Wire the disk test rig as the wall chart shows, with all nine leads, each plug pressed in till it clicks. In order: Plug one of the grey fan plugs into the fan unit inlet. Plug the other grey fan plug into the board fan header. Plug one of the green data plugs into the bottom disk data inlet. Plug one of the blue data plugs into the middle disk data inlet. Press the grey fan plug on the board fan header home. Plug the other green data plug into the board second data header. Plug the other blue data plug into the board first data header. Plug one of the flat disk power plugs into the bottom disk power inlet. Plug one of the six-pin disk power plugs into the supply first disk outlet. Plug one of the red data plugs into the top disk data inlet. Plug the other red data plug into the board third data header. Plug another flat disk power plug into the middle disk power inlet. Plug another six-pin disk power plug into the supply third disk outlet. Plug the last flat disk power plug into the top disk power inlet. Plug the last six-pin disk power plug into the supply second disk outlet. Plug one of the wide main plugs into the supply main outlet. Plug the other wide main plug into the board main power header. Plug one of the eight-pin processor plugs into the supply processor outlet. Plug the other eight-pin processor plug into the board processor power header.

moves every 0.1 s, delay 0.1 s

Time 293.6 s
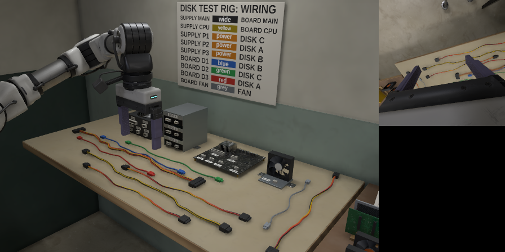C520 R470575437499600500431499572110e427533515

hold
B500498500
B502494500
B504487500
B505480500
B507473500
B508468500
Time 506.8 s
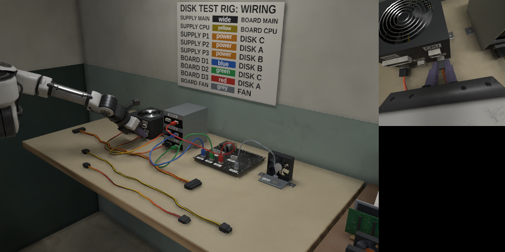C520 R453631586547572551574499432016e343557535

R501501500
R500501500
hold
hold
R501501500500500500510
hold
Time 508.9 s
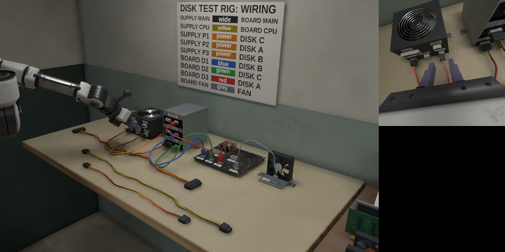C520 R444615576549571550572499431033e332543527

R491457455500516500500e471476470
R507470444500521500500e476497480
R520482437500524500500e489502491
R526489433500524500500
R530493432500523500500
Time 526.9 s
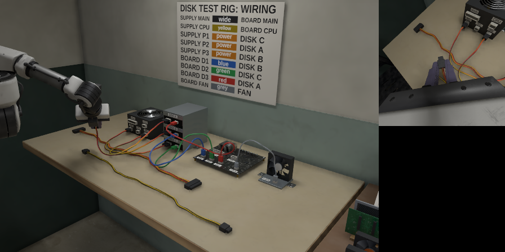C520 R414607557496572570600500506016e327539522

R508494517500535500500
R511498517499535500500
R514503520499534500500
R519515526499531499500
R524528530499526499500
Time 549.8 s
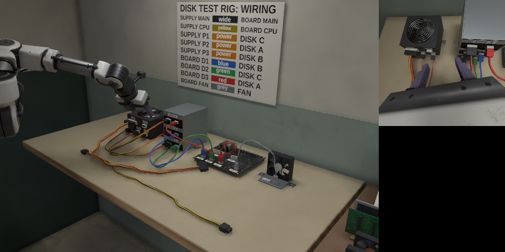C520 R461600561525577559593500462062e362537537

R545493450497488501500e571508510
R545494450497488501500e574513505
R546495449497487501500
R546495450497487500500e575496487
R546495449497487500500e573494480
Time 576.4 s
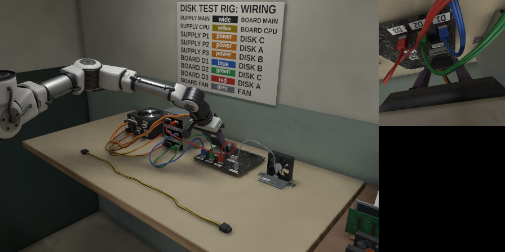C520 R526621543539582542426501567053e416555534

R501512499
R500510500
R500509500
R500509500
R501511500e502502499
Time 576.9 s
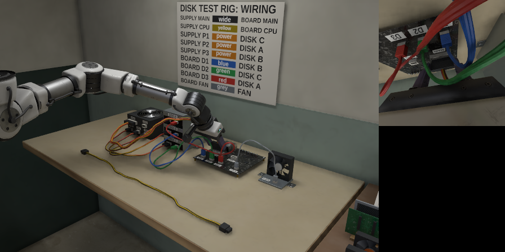C520 R527626543538583542427500568053e417558534

R501514502
R502519503
R503523504
R503524504
R503517504
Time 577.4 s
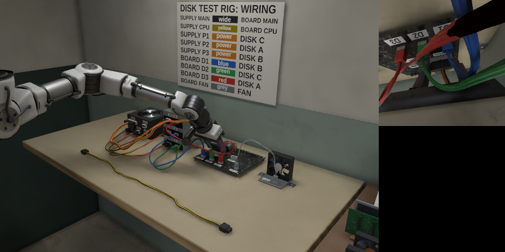C520 R527629543539582542427500568053e418559534

R502509502
R500502501
R500500500
hold
hold
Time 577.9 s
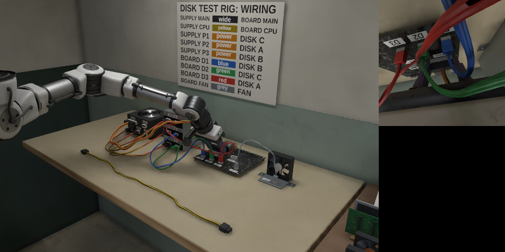C520 R527629543538583542427499568053e417559534

R501500500500500500510
R500500500500500500509
hold
hold
hold
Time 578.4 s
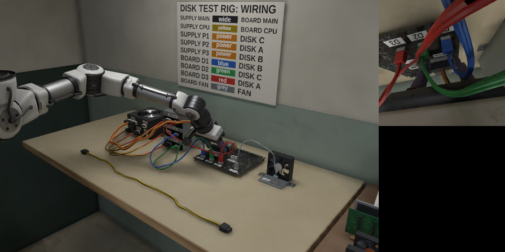C520 R527628543538583541427500568062e417558534

hold
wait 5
R496490495e496491501
R491478490e491482502
R485463484e486474503
R481454480e482472503
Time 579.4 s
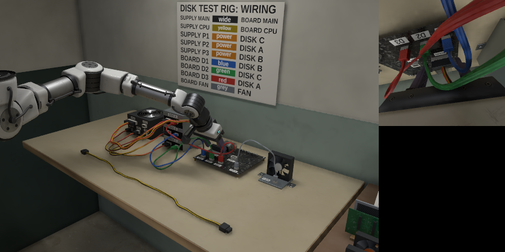C520 R524623541538583542427500568062e414553535

R479446475e481466501
R476443472e479463499
R473446463497504503500e480465497
R470456454494508506500e480481501
R464468451492514509500e479497505
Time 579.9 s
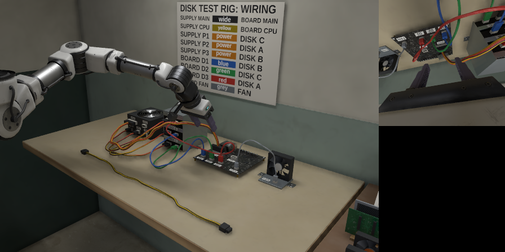C520 R512597526538584539429500570062e404537535

R456478454490517512500
R447488467489521516500
R441495480489522518500
R438503495490523519500e461508508
R436507504491523520500e460510507
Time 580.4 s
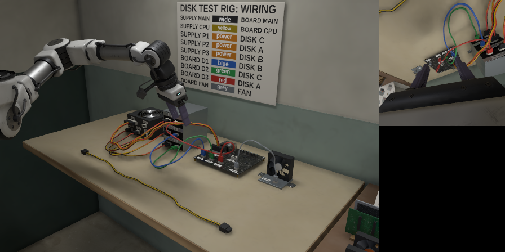C520 R488589509525596514455499589062e389540539

R436510512493523520500e463507504
R436512516494523521500e465501501
R437514520496523521500e469499499
R438515523498523521500e473501498
R440516525500523521500e476499497
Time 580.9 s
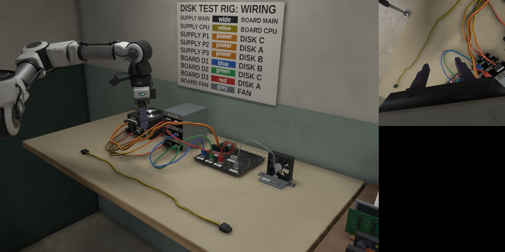C520 R457594517494600501494499600062e371541540

R441517527501523522500e478492495
R443518528503523522500e481489494
R444519529505523522500e483489494
R447520531507523521500e486478490
R449521532508524521500e488478490
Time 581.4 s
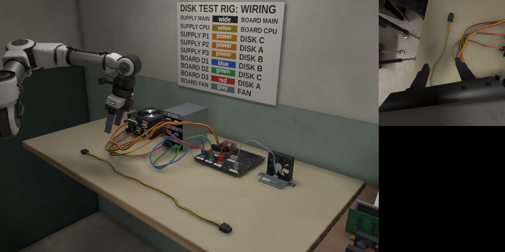C520 R428603530462591514533499594062e361536536

R452524532510524520500e490485492
R457527529511523518500e493495496
R471534520509518514500
R485539511507512509500
R496536504504506504500
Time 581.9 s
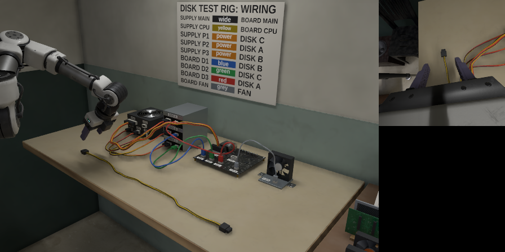C520 R409617544448573544564500577062e360535536

R499527501
R500514500500501500500
hold
hold
hold
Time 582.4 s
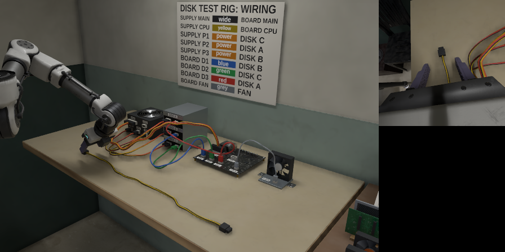C520 R408626544448571548567500574062e362540538

hold
hold
hold
R500500500500500500467
hold
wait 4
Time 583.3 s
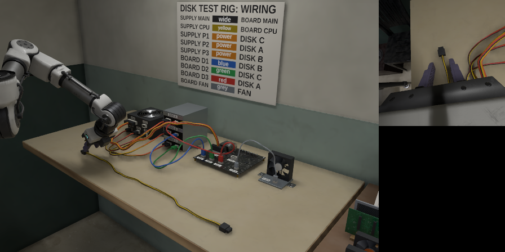C520 R408626544448571548567500574029e362540538

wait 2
R497502503
R492504508
R486508513500499500500
R482511517
R483513516e489501497
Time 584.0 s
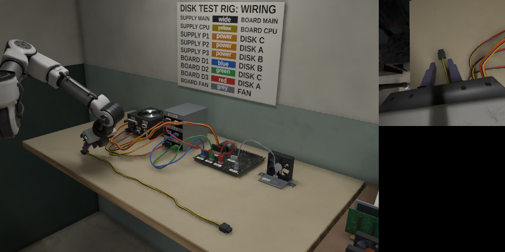C520 R404628548448571547567500574029e358540537

R488514512
R493512507500500501500
R497510503
R499505501
R500502500
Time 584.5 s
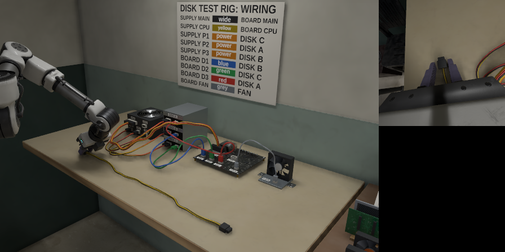C520 R400634552447571547567500575030e356542537

hold
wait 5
R500502500500500499470
hold
hold
hold
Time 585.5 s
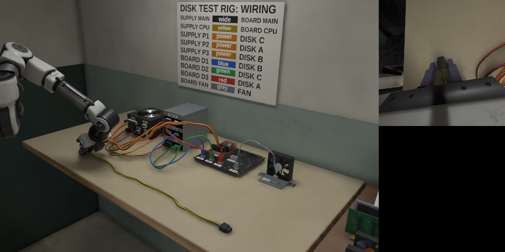C520 R400634552447571547567500575022e356542537

hold
hold
hold
hold
R501489501500501500500
R502475500500503500500
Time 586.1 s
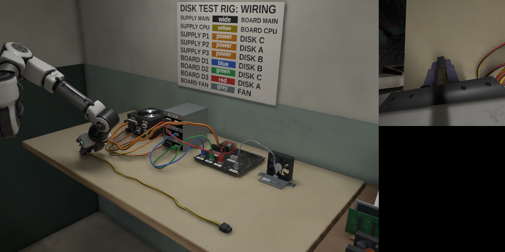C520 R400634552447571547567500575020e356541537

R505459500500508500500
R509451501500515500500e483469483
R513446503500522500500e473475480
R516445504500527500500e463490480
R518446505501531501500e457503481
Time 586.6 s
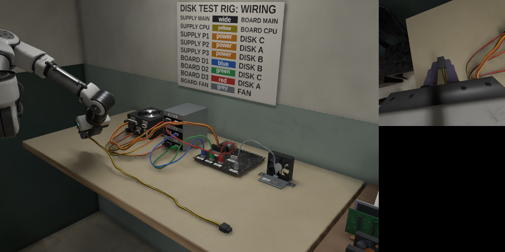C520 R404612553460571558582500557020e345529529

R520450506501533501500e456512482
R522457508501534500500e459514481
R523464510500534500500e462510479
R525477512501535500500e467511480
R527491513500535500500e471515484
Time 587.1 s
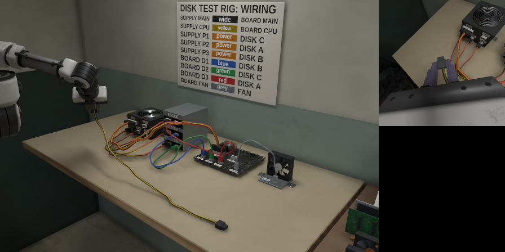C520 R415590556497571570600501504020e326534519

R529508515500535499500e476525490
R529521517500535499500e480531494
R530534519500534499500
R531541521500531500500
R532548526500523500500
